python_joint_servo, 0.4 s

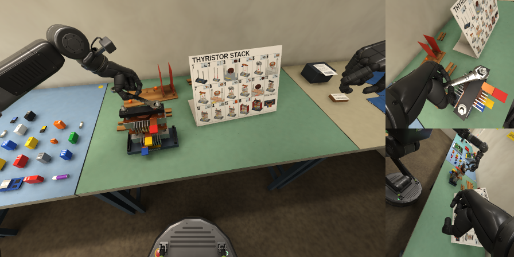R joints 140 70 -123 80 -41 96 104, 407 -403 317, 0 0 -100, 0 100 0, 17, tips 17 25 107, 17 69 108, 6 44 75, -10 40 66, -21 39 59. L joints 88 51 -73 91 94 -74 24, 520 205 204, -32 -21 -92, -90 38 23, 5, tips 18 -32 106, 18 -60 108, 7 -45 63, -10 -43 56, -22 -42 51. Torso joints 260. Base. Head 0 48. Camera 105 0 562, 62 0 -79, 0 -100 0
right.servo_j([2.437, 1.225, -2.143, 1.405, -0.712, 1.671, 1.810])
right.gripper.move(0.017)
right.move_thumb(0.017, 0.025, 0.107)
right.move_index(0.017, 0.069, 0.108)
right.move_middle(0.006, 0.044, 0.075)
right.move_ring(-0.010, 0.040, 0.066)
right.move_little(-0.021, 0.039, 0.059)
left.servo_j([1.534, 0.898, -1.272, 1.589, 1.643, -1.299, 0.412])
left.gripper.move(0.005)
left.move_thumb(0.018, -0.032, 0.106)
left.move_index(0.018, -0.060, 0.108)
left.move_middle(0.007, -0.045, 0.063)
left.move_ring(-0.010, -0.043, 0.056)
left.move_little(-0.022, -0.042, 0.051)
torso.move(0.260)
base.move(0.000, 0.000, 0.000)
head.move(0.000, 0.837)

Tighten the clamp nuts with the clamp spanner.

right.move_thumb(0.018, 0.024, 0.106)
right.move_ring(-0.010, 0.040, 0.065)
left.servo_j([1.535, 0.895, -1.272, 1.589, 1.643, -1.300, 0.415])
left.gripper.move(0.000)
left.move_thumb(0.019, -0.035, 0.104)
left.move_index(0.019, -0.054, 0.105)
left.move_middle(0.007, -0.044, 0.064)
left.move_ring(-0.010, -0.043, 0.055)
left.move_little(-0.021, -0.041, 0.052)
head.move(0.002, 0.837)
